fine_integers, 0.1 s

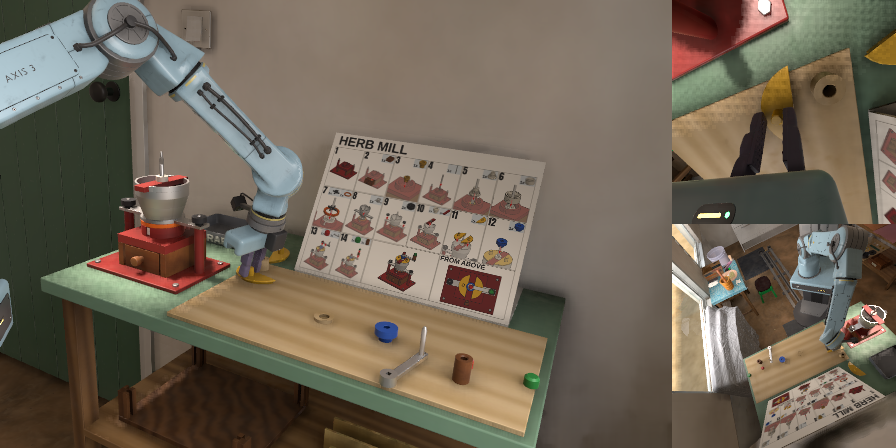R 559 324 32, -16 20 -97, 79 61 0, 20. Base. Camera 410 -625 429, 29 91 -30, 96 -28 7
55919,32443,3242,-12777,-26074,-1615,1999,0,0,0

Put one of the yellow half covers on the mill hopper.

55924,32439,3247,-12781,-26072,-1617,0,-10,-13,0
